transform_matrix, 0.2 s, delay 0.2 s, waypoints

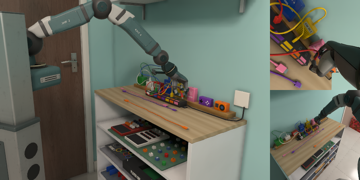R 482 -571 57, -13 -22 -97, 82 -58 2, 2, tips 18 34 107, 18 57 108, 7 45 63. Base. Camera -671 -816 376, 89 39 -24, 41 -91 1
matrix: 0.561 0.817 -0.135 0.482 0.788 -0.577 -0.217 -0.571 -0.255 0.015 -0.967 0.057; gripper: 0.002; thumb: 0.018 0.034 0.107; index: 0.018 0.057 0.108; middle: 0.007 0.045 0.063
base: 0.000 0.000 0.000

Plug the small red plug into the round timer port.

matrix: 0.504 0.856 -0.116 0.512 0.815 -0.516 -0.264 -0.554 -0.285 0.039 -0.958 0.052; gripper: 0.000; thumb: 0.019 0.038 0.105; index: 0.019 0.052 0.106
base: 0.001 0.000 0.000
